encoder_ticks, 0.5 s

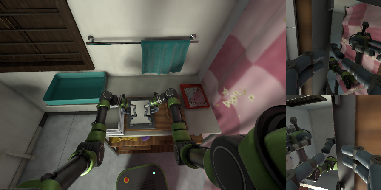R joints 9 8 85 57 -91 93, 535 -156 832, 5 29 -96, -16 -94 -29, 30, tips 0 -24 145, 12 23 146, -12 23 146. L joints -10 21 65 62 -87 87, 559 -15 828, -6 -36 -93, -15 -92 37, 29, tips 0 23 145, 12 -23 146, -12 -23 147. Torso joints 667. Base. Head -11 54. Camera 106 -15 1662, 57 -12 -81, -20 -98 0
2148,2142,3018,2697,1011,3109,30,0,-24,145,12,23,146,-12,23,146,1933,2287,2789,2750,1053,3034,29,0,23,145,12,-23,146,-12,-23,147,667,0,0,2048,1918,2667

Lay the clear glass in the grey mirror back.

2110,2145,3023,2657,1033,3139,30,0,-24,145,12,23,147,-12,23,147,1889,2287,2825,2658,1072,3094,30,0,24,146,12,-23,146,-12,-23,147,667,0,0,2048,1918,2667
